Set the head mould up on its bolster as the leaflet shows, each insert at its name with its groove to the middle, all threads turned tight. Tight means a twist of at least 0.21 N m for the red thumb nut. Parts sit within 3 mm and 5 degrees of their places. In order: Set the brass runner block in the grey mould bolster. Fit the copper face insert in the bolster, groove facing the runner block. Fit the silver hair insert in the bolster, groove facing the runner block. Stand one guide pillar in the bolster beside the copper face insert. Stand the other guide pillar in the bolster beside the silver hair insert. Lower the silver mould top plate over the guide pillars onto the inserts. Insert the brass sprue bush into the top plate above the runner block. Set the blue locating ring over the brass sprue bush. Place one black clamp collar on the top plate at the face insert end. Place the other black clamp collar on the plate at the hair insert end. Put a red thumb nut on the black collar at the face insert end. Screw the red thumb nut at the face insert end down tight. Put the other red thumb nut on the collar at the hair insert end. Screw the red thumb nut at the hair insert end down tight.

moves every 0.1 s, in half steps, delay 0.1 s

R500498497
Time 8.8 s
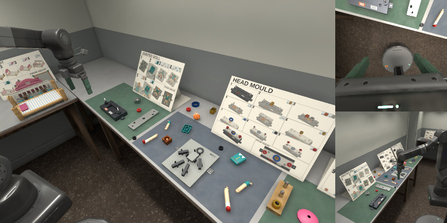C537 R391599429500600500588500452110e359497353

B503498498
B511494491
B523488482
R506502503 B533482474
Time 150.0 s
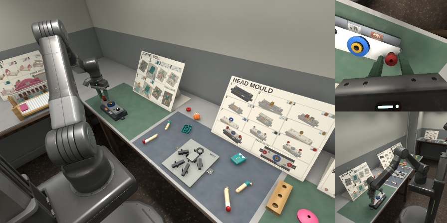C537 R380654499500600500404500528039e387535429

hold
hold
hold
hold
hold
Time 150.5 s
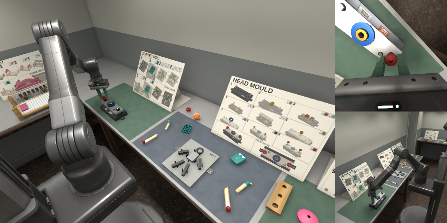C537 R380654499500600499400500499028e387535428

hold
R501500498500548500500
R501500498500596500500
R501500498500612500500
R501500498500612500500
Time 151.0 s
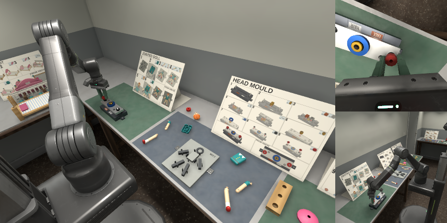C537 R380654499500600500411500545028e387535429

R501500498500612500500
R501500498500614500500
R501500498500614500500
R501500498500614500500
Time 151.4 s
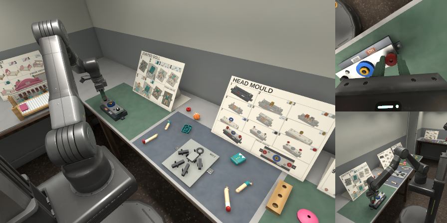C537 R380654499500600500476500597028e387535428

R501500498500614500500
R501500498500614500500
R501500498500612500500
R501500498500612500500
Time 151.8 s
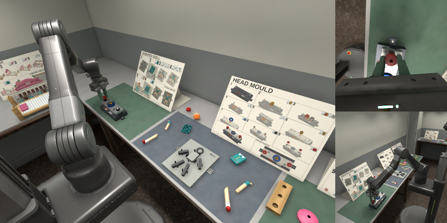C537 R380654499500600500559500581028e387535428

R501500498500614500500
R501500498500614500500
R501500498500614500500
R501500498500614500500
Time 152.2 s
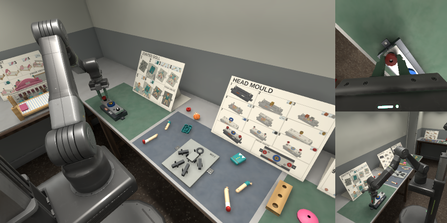C537 R380654499500600500600500507028e387535428

R501500498500612500500
R501500498499612502500
R501500498499614502500
R501500498500614500500
